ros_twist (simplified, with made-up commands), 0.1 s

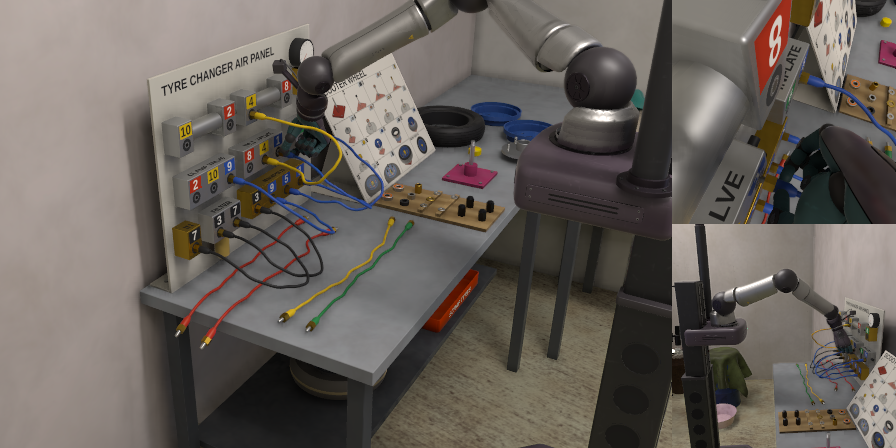R 699 -10 992, 42 32 -85, 0 -94 -35, 2, tips 17 33 107, 19 55 110, 6 45 62, -10 43 56, -22 41 51. Base. Camera -173 1310 1616, 44 -78 -45, -87 -50 1

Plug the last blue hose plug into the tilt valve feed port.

twist: {linear: {x: 0.037, y: 0.001, z: -0.004}, angular: {x: 0.00, y: 0.00, z: 0.00}}
gripper: {position: 0.000}
thumb: {thumb_x: 0.000, thumb_y: 0.000, thumb_z: 0.000}
index: {index_x: 0.000, index_y: 0.000, index_z: 0.000}
middle: {middle_x: 0.000, middle_y: 0.000, middle_z: 0.000}
ring: {ring_x: 0.000, ring_y: 0.000, ring_z: 0.000}
little: {little_x: 0.000, little_y: 0.000, little_z: 0.000}
cmd_vel: {linear: {x: 0.000, y: 0.000}, angular: {z: 0.00}}
